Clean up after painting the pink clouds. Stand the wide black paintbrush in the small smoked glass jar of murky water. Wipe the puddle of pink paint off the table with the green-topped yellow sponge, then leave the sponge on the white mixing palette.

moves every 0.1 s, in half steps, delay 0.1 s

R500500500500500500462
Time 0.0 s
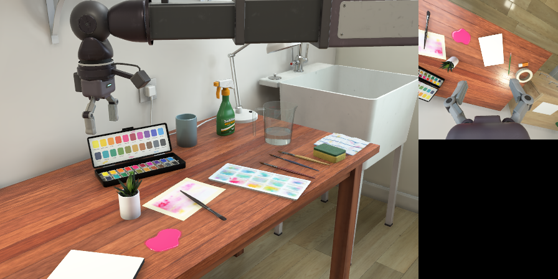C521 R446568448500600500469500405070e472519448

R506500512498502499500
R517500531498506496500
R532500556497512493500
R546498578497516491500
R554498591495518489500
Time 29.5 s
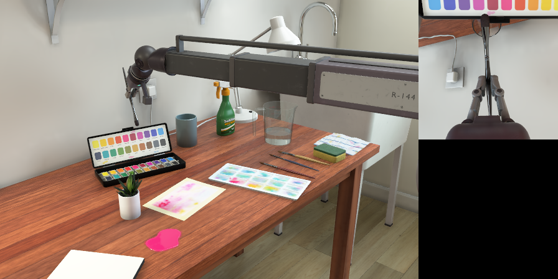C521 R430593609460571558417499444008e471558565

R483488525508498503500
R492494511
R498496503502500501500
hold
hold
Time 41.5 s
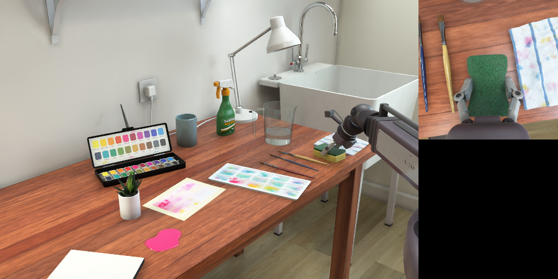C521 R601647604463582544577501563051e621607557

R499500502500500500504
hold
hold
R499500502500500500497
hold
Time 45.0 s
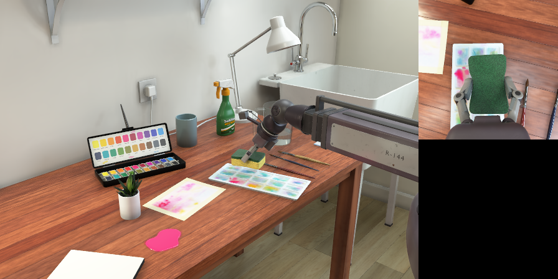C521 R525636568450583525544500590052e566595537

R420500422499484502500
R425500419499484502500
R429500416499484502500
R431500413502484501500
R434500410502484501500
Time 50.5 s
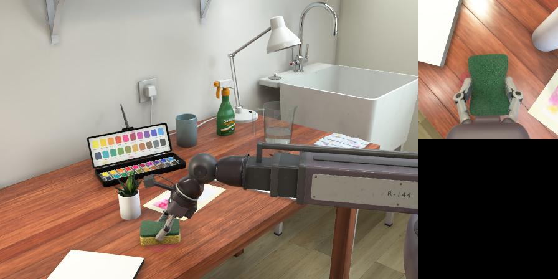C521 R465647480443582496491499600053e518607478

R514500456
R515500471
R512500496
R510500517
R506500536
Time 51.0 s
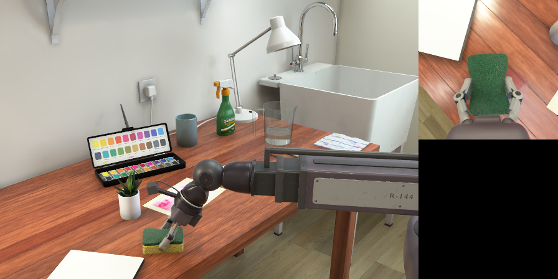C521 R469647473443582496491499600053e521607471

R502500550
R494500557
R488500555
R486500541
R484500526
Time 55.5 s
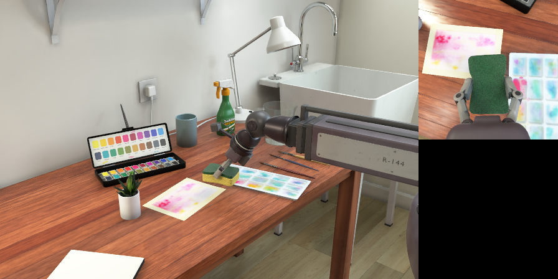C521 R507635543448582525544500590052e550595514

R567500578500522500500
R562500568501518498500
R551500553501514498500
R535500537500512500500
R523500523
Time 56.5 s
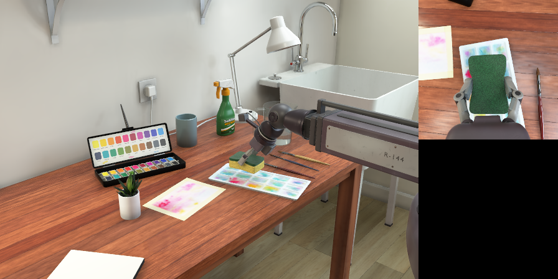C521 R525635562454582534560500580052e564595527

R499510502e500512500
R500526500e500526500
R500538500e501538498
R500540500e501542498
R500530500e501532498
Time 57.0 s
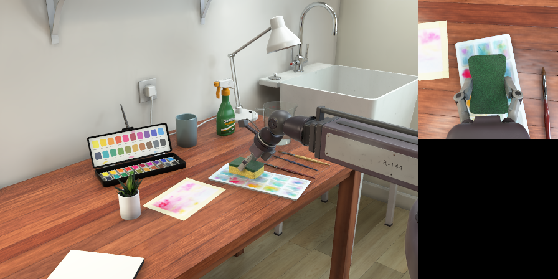C521 R525641563454582534560500580052e564600527

R500514500e501516498
Re501504498
hold
R500500500
hold
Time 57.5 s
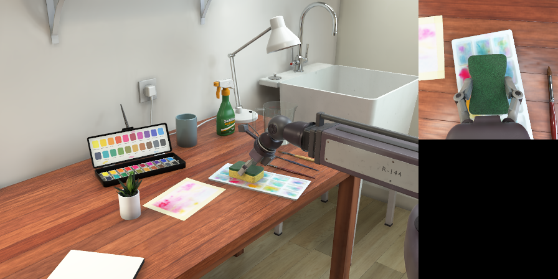C521 R525644563454582534560500580053e564604527

R500500500500500500518
hold
hold
hold
hold
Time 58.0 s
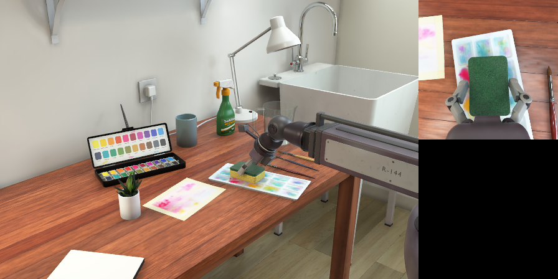C521 R525644563454582534560500580070e564604527

hold
hold
hold
R500496500
R500484500e500486500
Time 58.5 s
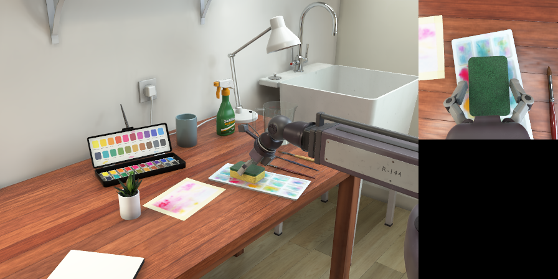C521 R525644563454582534560500580070e564604527

R500468500e500468500
R500452500e504458498
R500444500e505454496
R500442500500500500500e505456496
R500444500e504456498
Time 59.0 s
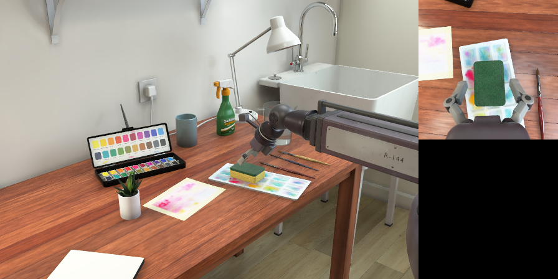C521 R525634563453581535560500580070e565596527

R500448500e500456500
R498456499e496456502
R498472499e495470504
hold
hold
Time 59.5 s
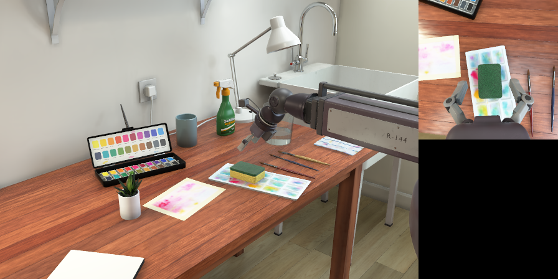C521 R525624562454582534560500580070e564584527

hold
hold
hold
hold
hold
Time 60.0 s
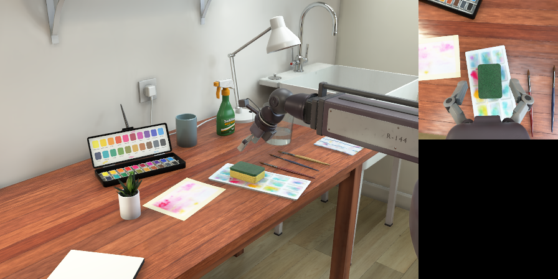C521 R525624562454582534560500580070e564584527

hold
hold
hold
hold
hold
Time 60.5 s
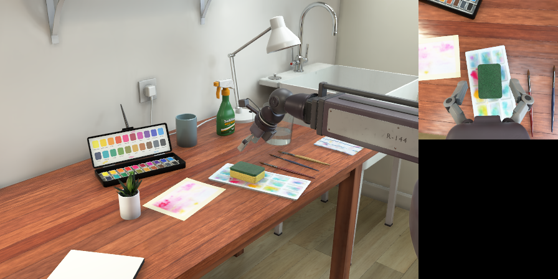C521 R525624562454582534560500580070e564584527

hold
hold
hold
hold
hold
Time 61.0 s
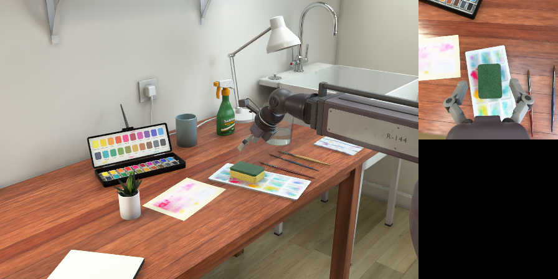C521 R525624562454582534560500580070e564584527

done
